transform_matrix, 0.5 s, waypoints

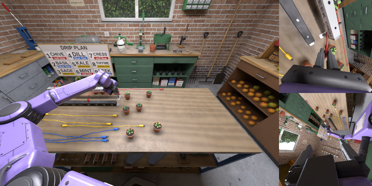R 311 -367 561, 37 78 -51, -89 14 -44, 94. L 600 331 134, 47 -4 -88, 83 -32 46, 14. Base. Head 15 42. Camera 131 22 606, 72 19 -67, 26 -97 0
right matrix: 0.268 -0.889 0.371 0.311 -0.611 0.141 0.779 -0.367 -0.745 -0.436 -0.506 0.561; gripper: 0.094
left matrix: 0.298 0.830 0.471 0.600 0.948 -0.317 -0.041 0.331 0.115 0.459 -0.881 0.134; gripper: 0.014
base: 0.000 0.000 0.000
head: 0.263 0.734

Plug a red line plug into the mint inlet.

right matrix: 0.268 -0.889 0.372 0.311 -0.612 0.141 0.778 -0.367 -0.744 -0.436 -0.506 0.561
left matrix: 0.332 0.545 0.770 0.549 0.714 -0.679 0.173 0.512 0.617 0.492 -0.614 0.162; gripper: 0.000
